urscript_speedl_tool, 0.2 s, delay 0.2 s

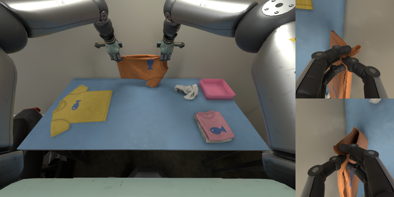R 110 320 648, 0 88 47, -1 47 -88, 2, tips 0 -6 142, 23 -1 142, 0 14 147, -23 5 145. L -199 320 646, 0 88 47, 0 -47 88, 0, tips 0 3 142, 23 3 141, 0 -15 148, -23 -3 144. Base. Head 0 49. Camera 602, 0 75 66, 100 0 0

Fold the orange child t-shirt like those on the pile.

speedl(in_tool([-0.002, 0.093, 0.025, 0.02, 0.00, 0.00]), a=5) # right
rq_move(255) # right
set_thumb([0.000, 0.000, 0.000]) # right
set_index([0.000, 0.000, 0.000]) # right
set_middle([0.000, 0.000, 0.000]) # right
set_ring([0.000, 0.000, 0.000]) # right
speedl(in_tool([0.002, -0.094, 0.025, -0.03, 0.01, 0.00]), a=5) # left
rq_move(255) # left
set_thumb([0.000, 0.000, 0.000]) # left
set_index([0.000, 0.000, 0.000]) # left
set_middle([0.000, 0.000, 0.000]) # left
set_ring([0.000, 0.000, 0.000]) # left
set_base([0.000, 0.000, 0.00])
set_head([0.00, 0.00])
